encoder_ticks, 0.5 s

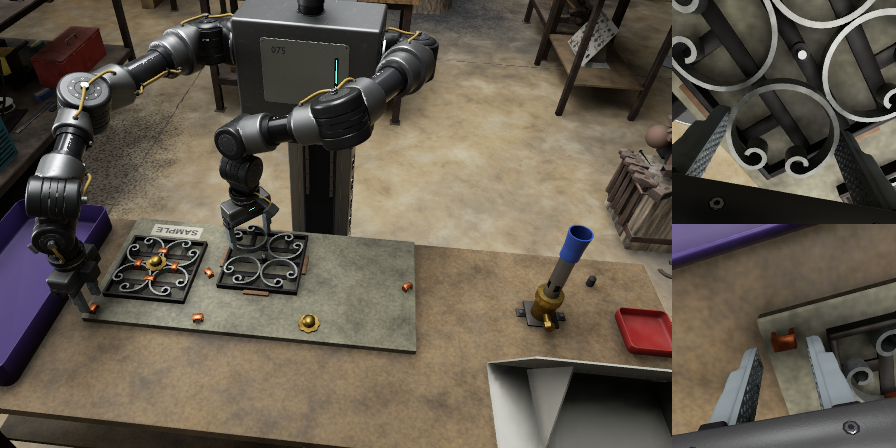R joints 92 26 -116 48 -71 18 24, 656 -378 920, 0 0 -100, -100 -2 0, 38. L joints 97 -15 -110 92 -68 6 65, 408 -87 925, 0 0 -100, 75 -67 0, 86. Torso joints 778. Base. Camera 1251 243 1798, -72 -10 -68, -16 99 2
3095,2344,723,2597,1236,2253,2320,38,3149,1875,793,3093,1279,2115,2791,86,778,0,0,2048

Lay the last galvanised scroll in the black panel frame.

3095,2344,724,2598,1236,2252,2321,38,3140,1874,786,3090,1283,2107,2788,75,778,0,0,2048
